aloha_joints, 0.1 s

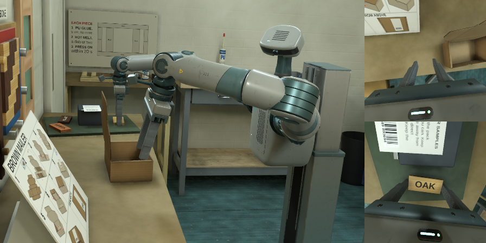R joints 112 54 -113 81 103 -87 23, 657 -454 28, 0 0 -100, 3 -100 0, 109. L joints 134 61 -119 103 110 -80 45, 594 380 153, 23 -14 -96, 10 -98 17, 50. Torso joints 558. Base. Camera 674 1583 551, -15 -96 -25, -99 14 6
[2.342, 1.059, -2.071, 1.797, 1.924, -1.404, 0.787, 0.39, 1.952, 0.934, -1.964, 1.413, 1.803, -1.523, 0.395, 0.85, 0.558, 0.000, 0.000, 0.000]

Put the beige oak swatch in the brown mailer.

[2.342, 1.058, -2.071, 1.796, 1.925, -1.404, 0.786, 0.39, 1.964, 0.932, -1.961, 1.409, 1.809, -1.537, 0.394, 0.73, 0.558, 0.000, 0.000, 0.000]
